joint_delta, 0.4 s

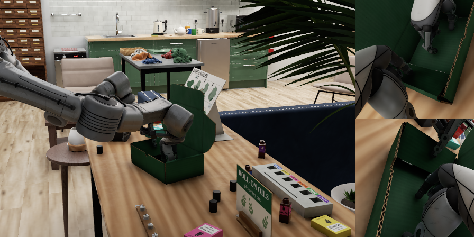R joints 60 35 -66 78 95 -55 -47, 673 -63 15, 1 0 -100, 1 100 0, 42, tips 12 10 130, 16 91 132, 7 47 80, -11 44 71. L joints 34 24 -40 112 26 -92 36, 603 82 77, -11 5 -99, -92 36 12, 71, tips 9 10 133, 17 -108 135, 6 -47 80, -11 -44 71. Torso joints 721. Base. Camera 330 -1430 571, 26 93 -26, 96 -27 -1

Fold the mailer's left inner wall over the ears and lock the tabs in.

R490491498481504503482499t500500501i500498501m500500500r500500500 L498554519501621576341486t500501500i498510502m500500500r500500500 T499 B500500500
